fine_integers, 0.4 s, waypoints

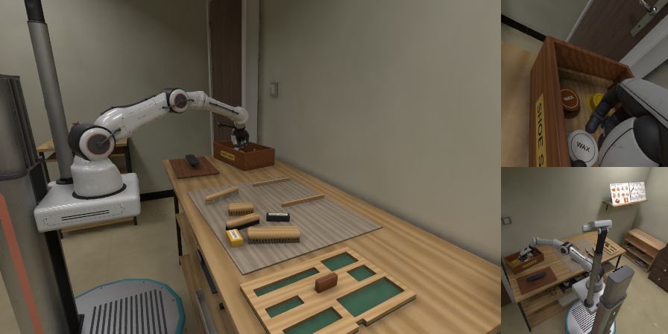R 762 440 49, 0 0 -100, 39 92 0, 28, tips 24 32 156, 24 100 157, 9 64 90, -14 61 80, -31 60 73. Base. Camera 200 -1002 440, 40 87 -29, 91 -41 1
76180,43979,4890,6182,30783,40,2840,2394,3237,15552,2369,9992,15713,899,6422,8989,-1411,6096,8025,-3105,5968,7288,0,0,0

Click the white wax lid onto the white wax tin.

76117,43764,4843,6181,30782,36,1308,2406,4591,15134,2570,8653,15218,897,6381,9023,-1425,6121,7976,-3050,5968,7297,1,15,-2
